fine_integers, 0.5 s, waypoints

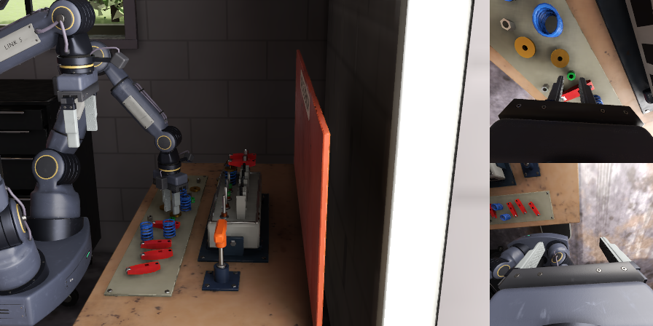R 309 -275 437, 0 0 -100, 0 -100 0, 110. L 382 267 45, 0 0 -100, 76 -65 0, 30. Base. Camera 672 -1368 738, -4 95 -32, 100 4 -1
30894,-27524,43679,31406,1,-36,11000,38174,26724,4509,-28486,-13189,-16,2976,0,0,0

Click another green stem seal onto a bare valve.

30883,-27527,43679,31409,1,-17,11000,38215,26743,1860,-28498,-13168,-24,2976,-4,5,-1
